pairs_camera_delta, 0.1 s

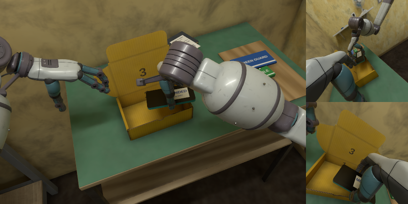R 53 -27 778, 10 64 76, -11 -75 65, 70, tips 21 11 153, 30 101 154, 6 102 154. L -209 -15 702, 27 57 78, -91 42 1, 119, tips 22 14 151, 30 -129 154, 6 -130 154. Base. Camera 710, -10 -63 -77

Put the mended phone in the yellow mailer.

R: position x=-40 y=+2 z=+9 rotation rx=+0.2 ry=+1.0 rz=+1.2 grip=-15 thumb thumb_x=+1 thumb_y=+15 thumb_z=+0 index index_x=-1 index_y=-10 index_z=+0 middle middle_x=+0 middle_y=-5 middle_z=-1 | L: position x=+0 y=+0 z=-1 rotation rx=+0.1 ry=+0.0 rz=-0.1 thumb thumb_x=+0 thumb_y=+0 thumb_z=+0 index index_x=+1 index_y=+1 index_z=+0 middle middle_x=+0 middle_y=+0 middle_z=+0 | base forward=+0 left=+0 turn_left=+0.0
